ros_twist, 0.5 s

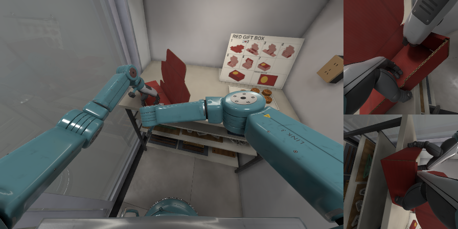R 553 -2 830, 22 -66 -72, 91 40 -9, 4, tips 16 41 122, 20 60 124, 5 60 124. L 638 128 825, -3 19 -98, -39 90 19, 52, tips 16 -14 124, 21 -84 125, 5 -79 125. Base. Head 0 50. Camera 165 0 1303, 64 0 -77, 0 -100 0

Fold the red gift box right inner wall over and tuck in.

right_twist: {linear: {x: 0.018, y: -0.028, z: -0.003}, angular: {x: -0.32, y: -0.04, z: 0.19}}
right_gripper: {position: 0.000}
right_thumb: {thumb_x: 0.000, thumb_y: -0.003, thumb_z: 0.001}
right_index: {index_x: 0.001, index_y: 0.005, index_z: 0.003}
right_middle: {middle_x: 0.000, middle_y: 0.002, middle_z: 0.002}
left_twist: {linear: {x: -0.005, y: -0.015, z: 0.005}, angular: {x: 0.00, y: 0.00, z: 0.14}}
left_gripper: {position: 0.051}
left_thumb: {thumb_x: -0.002, thumb_y: 0.002, thumb_z: 0.000}
left_index: {index_x: 0.000, index_y: 0.000, index_z: 0.000}
left_middle: {middle_x: 0.000, middle_y: 0.000, middle_z: 0.000}
cmd_vel: {linear: {x: 0.000, y: 0.000}, angular: {z: 0.000}}
head: {pan: 0.00, tilt: 0.00}
